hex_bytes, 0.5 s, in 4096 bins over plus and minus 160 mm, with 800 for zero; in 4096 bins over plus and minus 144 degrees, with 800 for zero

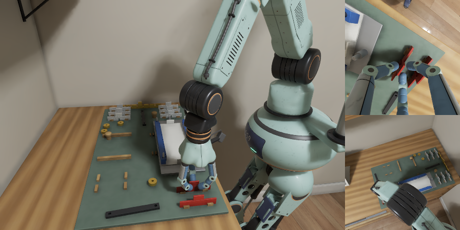R 69 450 457, 1 100 0, 15 0 -99, 19, tips 0 -18 146, 15 9 147, -15 8 147. Base. Camera 1353, 1 47 88, 100 -2 0

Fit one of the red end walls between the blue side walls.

7FD802810800800800EE98008367FF7CA7E37FE8377E57FE800800800
